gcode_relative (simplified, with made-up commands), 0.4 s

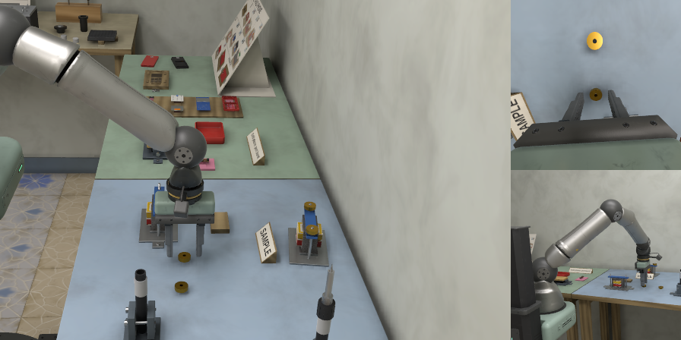R 540 -292 28, 0 0 -100, -100 0 0, 45. Base. Camera 521 -1329 746, 13 88 -46, 99 -11 6

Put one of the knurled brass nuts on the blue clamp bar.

G91 G1 X0.0 Y0.0 Z-10.5
